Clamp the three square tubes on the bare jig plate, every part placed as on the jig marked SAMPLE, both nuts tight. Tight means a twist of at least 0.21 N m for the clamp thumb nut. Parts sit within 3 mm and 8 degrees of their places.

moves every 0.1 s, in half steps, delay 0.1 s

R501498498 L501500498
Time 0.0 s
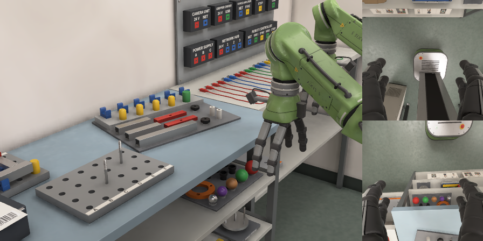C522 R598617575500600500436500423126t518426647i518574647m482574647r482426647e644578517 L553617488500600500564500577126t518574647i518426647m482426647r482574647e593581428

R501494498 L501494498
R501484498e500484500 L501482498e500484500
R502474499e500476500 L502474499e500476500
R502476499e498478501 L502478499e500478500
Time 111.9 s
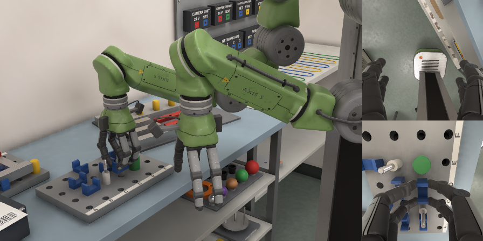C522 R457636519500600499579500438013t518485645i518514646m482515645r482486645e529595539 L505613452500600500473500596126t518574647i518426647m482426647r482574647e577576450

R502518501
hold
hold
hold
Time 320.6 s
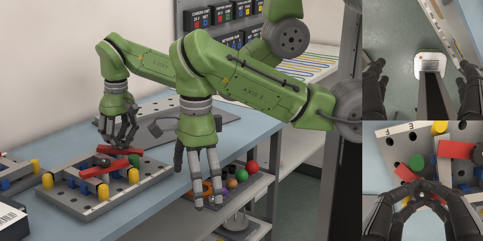C522 R455630536497600503424500435000t520491646i518503643m482507646r482499644e531588543 L505613452500600500473500596126t518574647i518426647m482426647r482574647e578576450

Re488480503
hold
hold
R503494503492492494500
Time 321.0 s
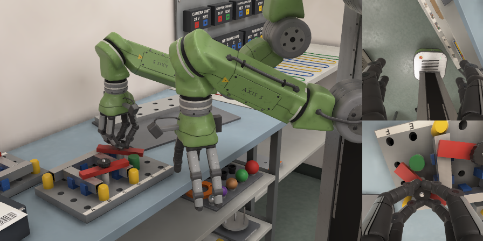C522 R455630536498600503424500435000t520491646i518503643m482507646r482499644e531587543 L505613452500600500473500596126t518574647i518426647m482426647r482574647e578576450

R503494503492458494500
R503494503492442494500
R501494504495440495500m500484492r500513493
R501496504497460497500
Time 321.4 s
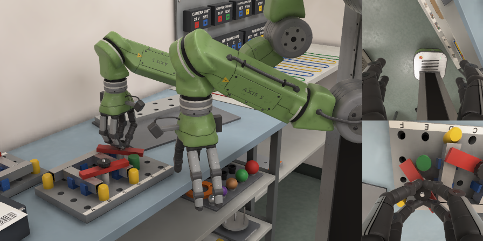C522 R455630536500600500453500412000t521496644i518508645m482503645r482494645e530585543 L505613452500600500473500596126t518574647i518426647m482426647r482574647e578576450

Rt497507497i500483493
hold
hold
R502496501501466502500
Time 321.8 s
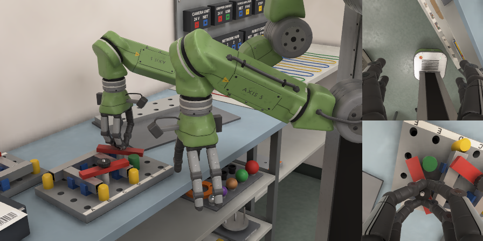C522 R455629536501600500463500407000t521501642i518510646m482501645r482493645e529584543 L505613452500600500473500596126t518574647i518426647m482426647r482574647e578576450

R502496501501432502500i500480491m500487492r500517492
R502496501501418502500
R502496501501420502500
R503496503501448502500
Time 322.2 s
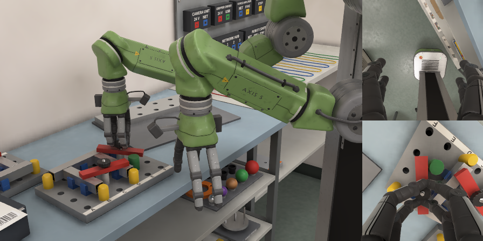C522 R455629536501600500507500400000t521501642i518510646m482501645r482493646e530582543 L505613452500600500473500596126t518574647i518426647m482426647r482574647e578576450

hold
hold
hold
R503498503499450502500
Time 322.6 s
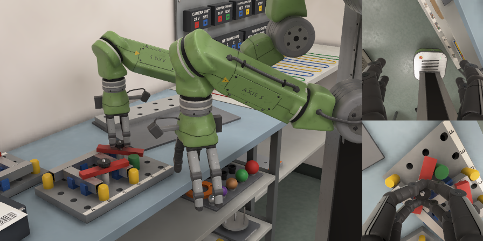C522 R455629536501600500522500403000t521501642i518510646m482501645r482494645e530582543 L505613452500600500473500596126t518574647i518426647m482426647r482574647e578576450

R503498503499400502500
R503498503501380502500
R501498504501378502500
R501498504498378501500
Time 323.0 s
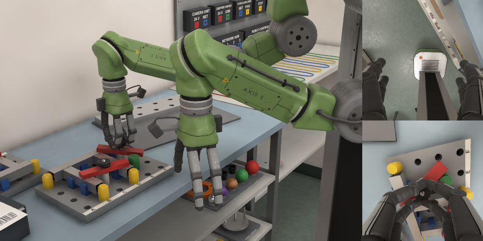C522 R455629536501600501579500438000t521501642i518510646m482501645r482494645e531579543 L505613452500600500473500596126t518574647i518426647m482426647r482574647e578576450

R501498504498378501500
R499498504499380502500
R499498504499380502500
R499498504498378501500
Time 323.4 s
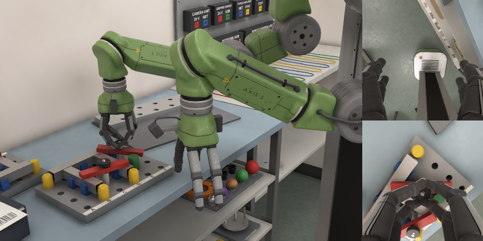C522 R455629536500600501598499521000t521501642i518510646m482501645r482494645e532576543 L505613452500600500473500596126t518574647i518426647m482426647r482574647e577576450

R499498504498378501500
R497498505498378501500
R497498505498378499500e499494502
R497498503498378499500
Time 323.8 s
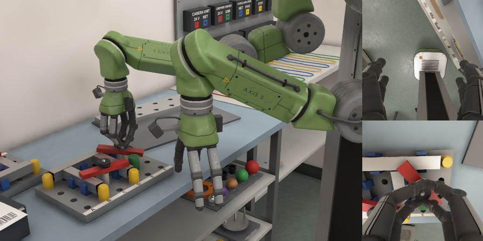C522 R456629536499600501545499589000t521501642i518509646m482501645r482494645e532573543 L505613452500600500473500596126t518574647i518426647m482426647r482574647e577576450

R497498503498380499500e496500501
R497498503499380498500
R498498501500386500500
R498498501500426500500
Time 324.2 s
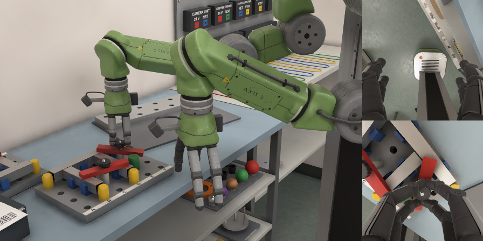C522 R456629537499600500461500592000t521501642i518509646m482501645r482493646e533572544 L505613452500600500473500596126t518574647i518426647m482426647r482574647e577576450

R498498501499472498500
hold
hold
R499498498502498499500i500482492m500488493
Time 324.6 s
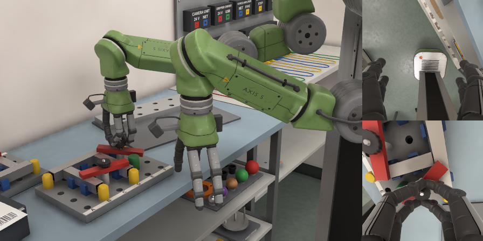C522 R455629537499600499442500582000t521500642i518509646m482501645r482493646e532571544 L505613452500600500473500596126t518574647i518426647m482426647r482574647e577576450

Rt498498501i500488495m500494496r500511495
Rt498488503i500501499m500508500r500498499
Rt498481504i500509501m500517502r500489501
Rt498480504i500511501m500519502r500488501
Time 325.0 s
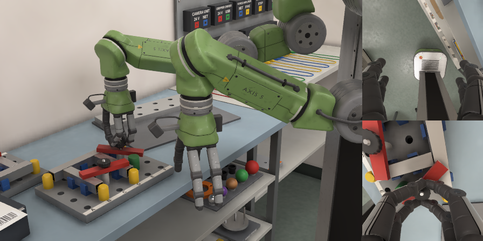C522 R455629537499600500442500581000t521498642i518510646m482502644r482492645e533571544 L505613452500600500473500596126t518574647i518426647m482426647r482574647e577576450

Rt497480505i500511501m500520503r500487502
Rt498483504i500505500m500509501r500487502
Rt498483504i500501500m500502500r500487502
R507500488499506498500t498483504m500498500r500487502
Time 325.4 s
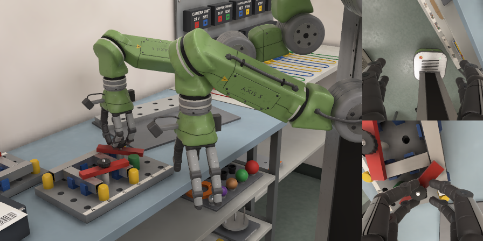C522 R454629538499600500442499581018t520486644i518520647m482521647r482486645e532571544 L505613453500600500473500596126t518574647i518426647m482426647r482574647e577576450

R506500490500546500500t497487503r500488502
R501498498500588500500t500507498i500493497m500492497r500509497
R502498501500608500500t501523493i500478491m500478491r500529490
R501500504500612500500t501508498i500501500m500501500r500505499
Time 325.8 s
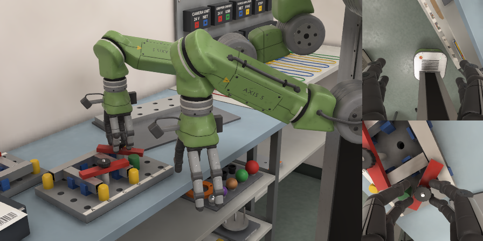C522 R455629536500600500482500598025t518475647i518516645m482516646r482479646e532574543 L505613452500600500473500596126t518574647i518426647m482426647r482574647e577576450

R502500501500612500500t500505498i500495499m500493498r500505498
R500498500500612500500t500493503i500512504m500509503r500491503
R499498498500614500500t500497502i500509503r500492503
R500498500500614500500i500511503m500509503r500490504
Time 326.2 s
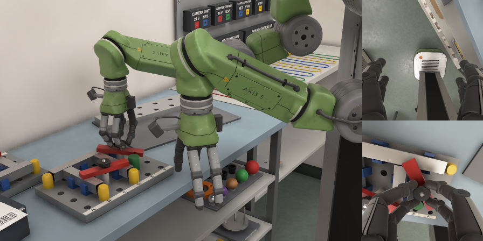C522 R455629537500600500561500579016t518482646i518515645m482514645r482484645e531578543 L505613452500600500473500596126t518574647i518426647m482426647r482574647e577576450

R502500499500614500500i500503501m500503501r500496502
R502498501502614499500i500499500r500501500
R502498501502612499500
R502498499500612500500
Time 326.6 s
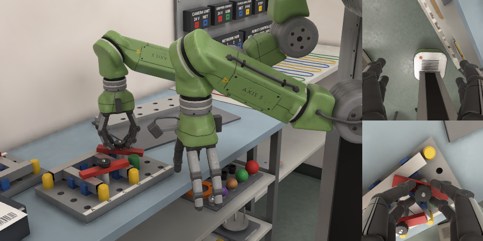C522 R455629537500600501600500507024t518481647i518520647m482520647r482479648e531582543 L505613452500600500473500596126t518574647i518426647m482426647r482574647e577576450

R502498499500614500500
R502500499500614500500
R502500499500612500500
R502498499500612500500
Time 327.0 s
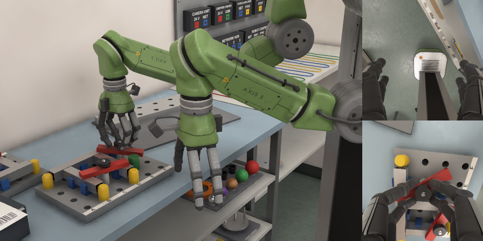C522 R455629537500600500572500430023t518481647i518519647m482520647r482480647e530586543 L505613452500600500473500596126t518574647i518426647m482426647r482574647e577576450

R502498499500612500500
R502498499500612500500
R502500501500612500500
R501498502500614500500e496506501
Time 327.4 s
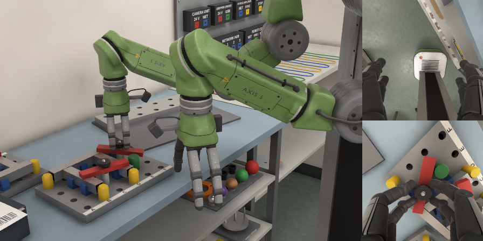C522 R455629537500600500496500400023t518481647i518519647m482520647r482480647e529589543 L505613452500600500473500596126t518574647i518426647m482426647r482574647e577576450

R502498499500614500500
R502498499500612500500e496502501
R502500499500614500500e498500501
R502498501500614500500e498498501
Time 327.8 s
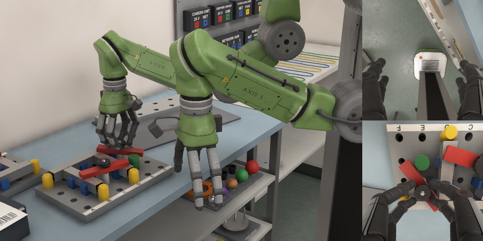C522 R455629537500600500422500437023t518481647i518519647m482520647r482480647e528590543 L505613452500600500473500596126t518574647i518426647m482426647r482574647e577576450

R502498501500612500500e498502501
R502498499500612500500e498502501
R502498499500612500500
R502498499500606500500
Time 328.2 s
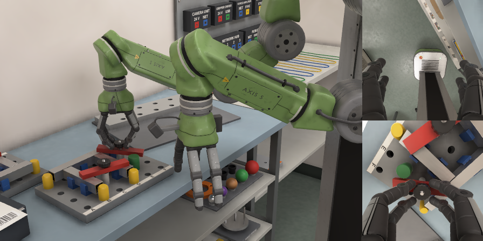C522 R455629537500600500401500516023t518481647i518519647m482520647r482480647e528591543 L505613452500600500473500596126t518574647i518426647m482426647r482574647e577576450

R502500499501568502500
hold
hold
hold
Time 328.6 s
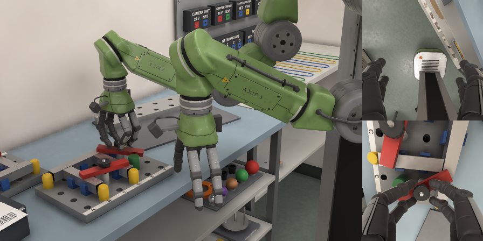C522 R455629537500600500415500553023t518481647i518519647m482520647r482480647e528592543 L505613452500600500473500596126t518574647i518426647m482426647r482574647e577576450

Rt500506500i500494500m500494500r500506500
hold
Rt500506500i500494500m500494500r500506500
Rt500504498i500494497m500493497r500507497
R502498501500474500500t500509496i500488494m500487494r500514494
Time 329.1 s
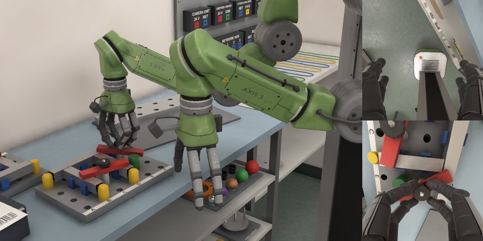C522 R455629537500600500415500553012t518486647i518514647m482514647r482485647e528592543 L505613452500600500473500596126t518574647i518426647m482426647r482574647e577576450

R502498501500428500500t500505497i500493496m500493496r500509496
R502496501500394500500t500505498i500493498m500494498r500508497
R502496501500382500500t500506497i500490496m500491496r500510495
R502496501500382500500t500510496i500486494m500487494r500515493
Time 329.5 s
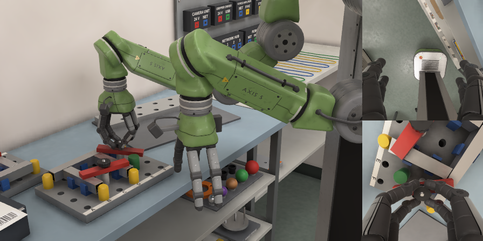C522 R455629537500600500400500499007t519489645i518511645m482510645r482489645e529590543 L505613452500600500473500596126t518574647i518426647m482426647r482574647e577576450

R502496501500382500500t499511495i500484492m500485493r500516492
R502496499500382500500t499511495i500482491m500484492r500517492
R504496501500382500500i500483492
R504494501500380500500t499509496i500485493m500487494r500514493
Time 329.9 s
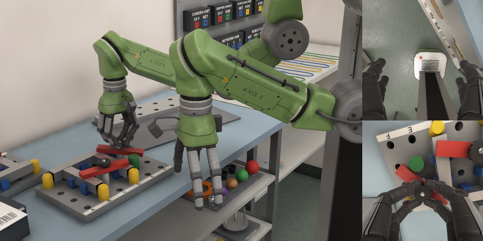C522 R455629536501600500437500423004t519491645i518510645m482508644r482491644e529586543 L505613452500600500473500596126t518574647i518426647m482426647r482574647e578576450

R504494501500382500500t499507496i500486494m500488494r500513494
R504494501500382500500t499506497i500487495m500489495r500511495
R504496501498382501500i500488495m500490495r500510495
R504496501498380501500m500490496r500510496
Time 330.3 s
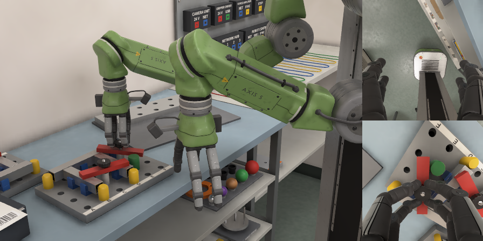C522 R455629536501600500520500402004t519490645i518511645m482509644r482491645e530583543 L505613452500600500473500596126t518574647i518426647m482426647r482574647e578576450

R502496501501380502500t499506497
R502496501501382502500r500511495
R502494501500382500500
R502496501500382500500
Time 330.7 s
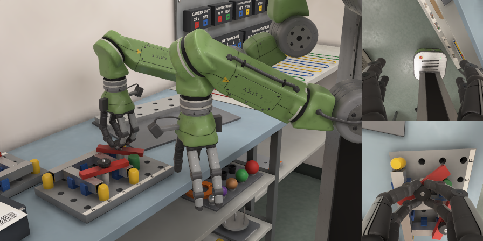C522 R455629536500600500588500453004t519490645i518510645m482509645r482490645e531579543 L505613452500600500473500596126t518574647i518426647m482426647r482574647e578576450

R502496501501382502500
R502494501501382502500
R502496501500382500500
R501496502500382500500
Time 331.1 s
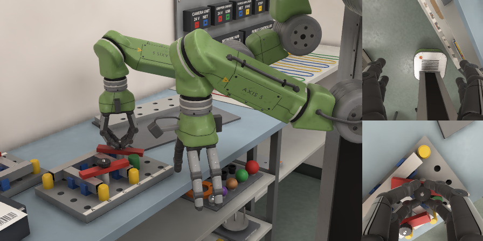C522 R455629536500600500593500538004t519490645i518510645m482509645r482490645e532576543 L505613452500600500473500596126t518574647i518426647m482426647r482574647e577576450

R502494501498382501500
R502494501498382501500
R502496501500380500500e500496500
R502496499501380502500
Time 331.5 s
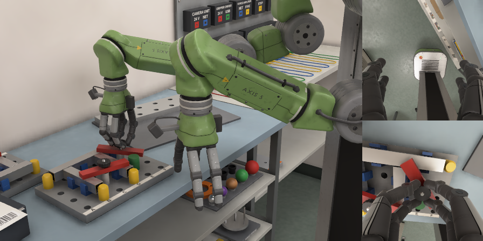C522 R456629537500600500530500595004t519489645i518510645m482509645r482490645e532573543 L505613452500600500473500596126t518574647i518426647m482426647r482574647e577576450

R502494499498382501500e498502501 Le498498501
R502494499498408501500
R502496499500454500500
hold
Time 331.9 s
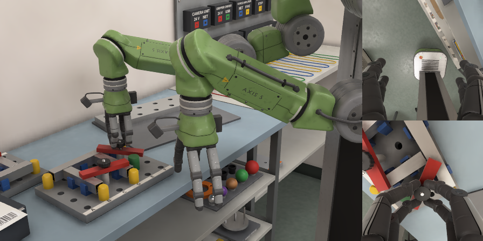C522 R455629537500600500458500591005t519489645i518510645m482509645r482490645e532573543 L505613452500600500473500596126t518574647i518426647m482426647r482574647e578576450

hold
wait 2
R504494499
R504492499
hold
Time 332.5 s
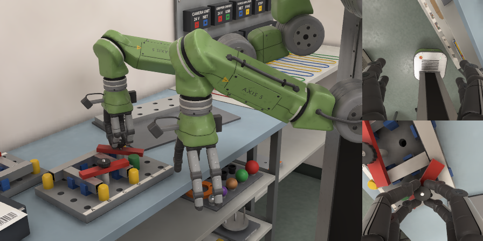C522 R455629537500600500456500590005t519489645i518510645m482509645r482490645e532573543 L505613452500600500473500596126t518574647i518426647m482426647r482574647e578576450

hold
Ri500489495r500511495
Rt499502498i500495497m500496497r500505497
Rt499494500i500505500m500507500r500495500
Rt500488502i500512502m500513502r500488502
Rt500488502i500513502m500514502r500487502
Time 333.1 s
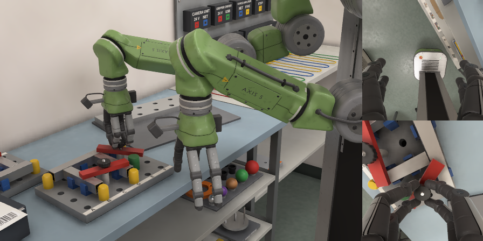C522 R455628537500600500456500590015t518484645i518514645m482514645r482486645e532572543 L505613452500600500473500596126t518574647i518426647m482426647r482574647e578576450

Rm500512502r500488502
Rt500497500m500505500r500495500
Ri500501500m500501500r500499500
R502500501501504502500
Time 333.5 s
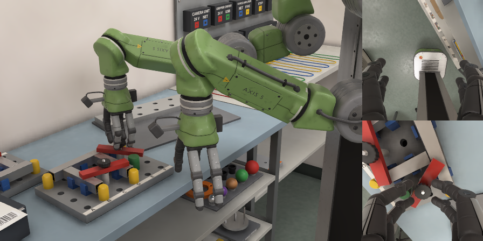C522 R456628536500600500456500590032t519476647i518524647m482524646r482476647e532572543 L505613452500600500473500596126t518574647i518426647m482426647r482574647e577576450

R502498501498528507500
R504496499497556511500
R506498498497568513500
R506502500497566513500
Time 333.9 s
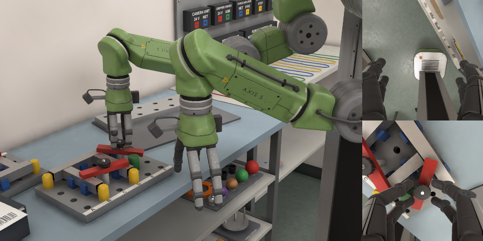C522 R456628536493600500489500599031t519476646i518524647m482523646r482476647e536576544 L505613452500600500473500596126t518574647i518426647m482426647r482574647e578576450

R504510501498542509500
R502514499
R502510499
hold
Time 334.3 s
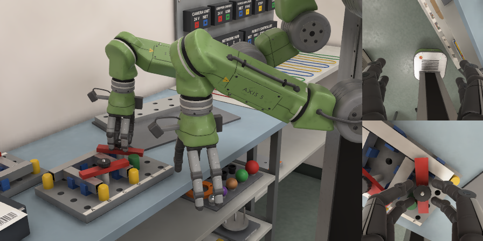C522 R456630536489599501507500600031t519476646i518524647m482523646r482476647e539579544 L505613452500600500473500596126t518574647i518426647m482426647r482574647e577576450

R502500499
hold
hold
R502506499
R500514500
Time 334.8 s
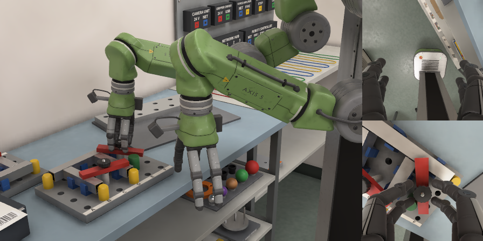C522 R456631536489599501507500600031t519476646i518524647m482523646r482476647e539579544 L505613452500600500473500596126t518574647i518426647m482426647r482574647e577576450

R501516502
R502512501502500499500
hold
R502500499
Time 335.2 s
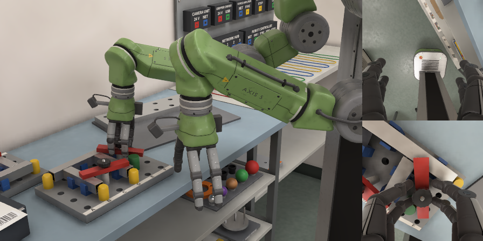C522 R456634537490599501507499600031t519476646i518524647m482523646r482476647e539580544 L505613452500600500473500596126t518574647i518426647m482426647r482574647e577576450

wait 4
R500500500
hold
R502500501
hold
hold
Rt500502500i500497500m500498500r500503500
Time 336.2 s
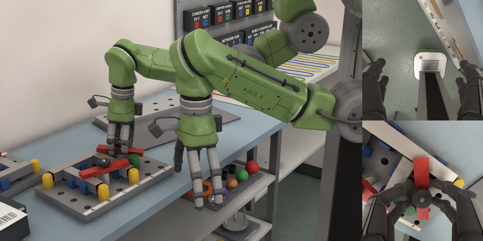C522 R456634537490599501507499600031t519476646i518523647m482523646r482477647e539580544 L505613452500600500473500596126t518574647i518426647m482426647r482574647e577576450

Rt500505500i500495500m500496500r500505500
Ri500495500m500496500r500505500
Rt500505500i500495500m500496500r500505500
Rt500501500i500498500m500499500r500502500
Rt500512495i500482492m500483493r500518492
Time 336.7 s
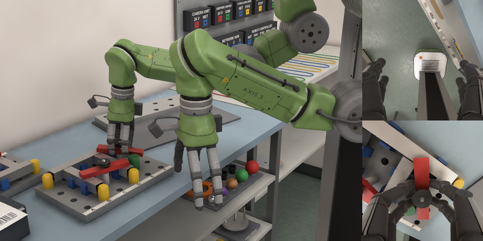C522 R456634537490599501507499600022t519481647i518519647m482519646r482481647e538580544 L505613452500600500473500596126t518574647i518426647m482426647r482574647e577576450

Rt500523489i500466482m500467483r500534482
Rt500527485i500462477m500463478r500538477
Rt500526486i500463478m500464480r500537478
R500496500499500496500r500537478
